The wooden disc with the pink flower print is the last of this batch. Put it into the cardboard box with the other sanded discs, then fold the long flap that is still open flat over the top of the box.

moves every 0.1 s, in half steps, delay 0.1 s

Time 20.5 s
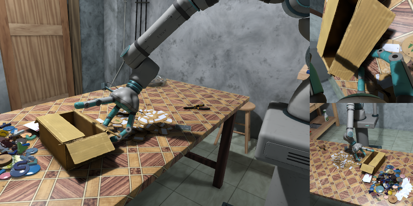C519 R464598434451574454554567551135t500351648i536520679m465520678e561467432

R483502486t500501501
R494500493
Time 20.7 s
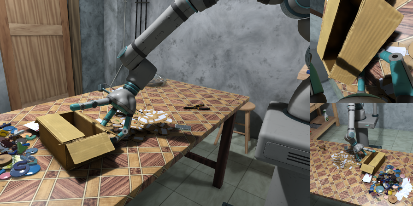C519 R461598431452574454554567551135t500350648i536520679m465520678e560468431

hold
Rt500499499
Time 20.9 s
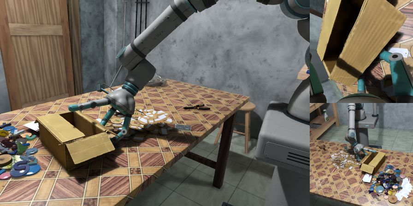C519 R461598431452574454554567551134t500351649i536520679m465520678e559468431

hold
R504490505
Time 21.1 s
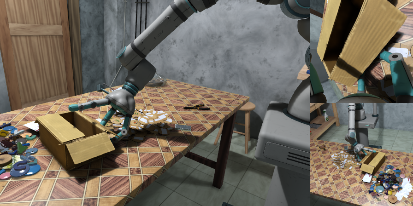C519 R461598431451574454554567551135t500351648i536520679m465520678e559468431

R512476511501500498500t500501501
R515464516507500494500
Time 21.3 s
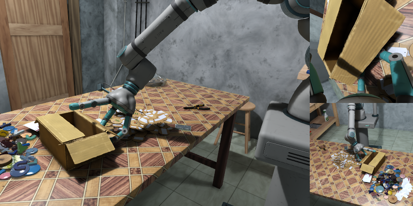C519 R462597432452575454554567551135t500350648i536520679m465520678e560468431

R517460516509500489500
R512456511511500486500t500499499
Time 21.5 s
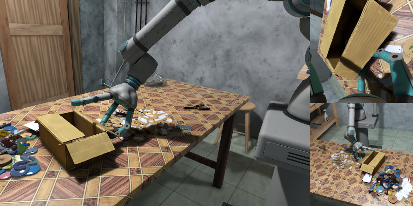C519 R464593434454577456556564553134t500351649i536520679m465520678e562464430

R508454506512500486500
R500450500514500485500
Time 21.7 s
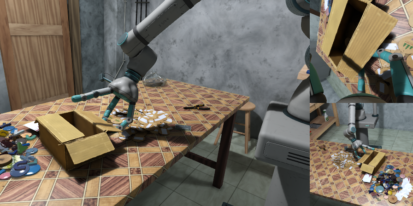C519 R465588435457581460559559555135t500351648i536520679m465521678e564460428

R496452495514500485500t500501501
R491452490511500488500
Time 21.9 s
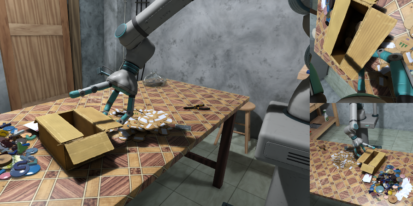C519 R465583435462585464562552558135t500350648i536521679m465521678e566457425

R485454486510498491500
R480454481510498491500t500499499
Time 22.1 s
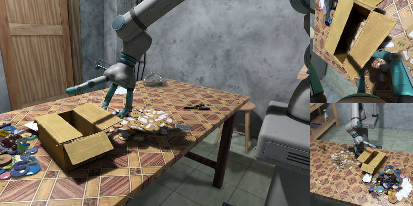C519 R464577434465588467564548560134t500351649i536521679m465521678e567454422

R479454479509500489500
R471460473508500491500
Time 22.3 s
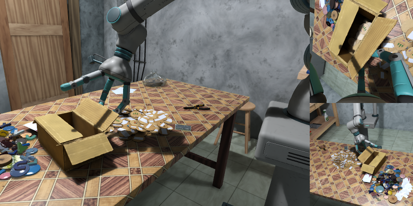C519 R462572432469590470565543562135t500351648i536521679m465521678e567452419

R465470467505500494500t500501501
R460486462503500497500
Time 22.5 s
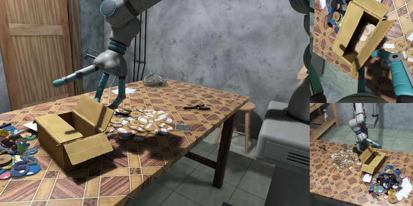C519 R459568429471592473567539563135t500350648i536521679m465520678e567452417

R456500459503500497500
R459516460t500499499
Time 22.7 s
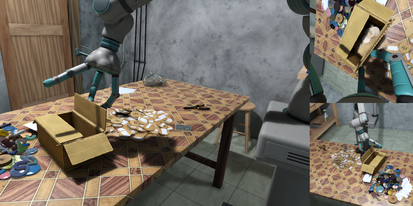C519 R454567425473593474567537564134t500351649i536521679m465520678e565453415

R462524463502500499500
R470532469501500498500
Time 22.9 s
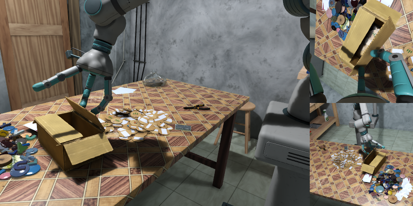C519 R450569420474593475568536564135t500351648i536521679m465520678e561456413

R477534478501500498500t500501501
R485530486502500499500
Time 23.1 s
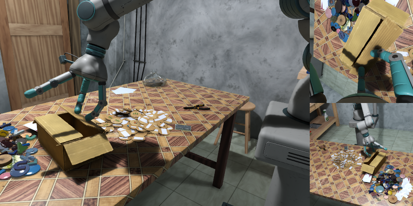C519 R447573417475594476568535564135t500350648i536521679m465520678e558460411

R492522494
R498512499t500499500
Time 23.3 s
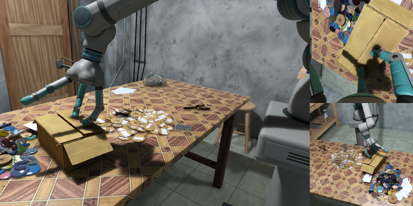C519 R445576416476594476568534565134t500351649i536521679m465520678e556463410

R500504500t500499499
Rt500500499
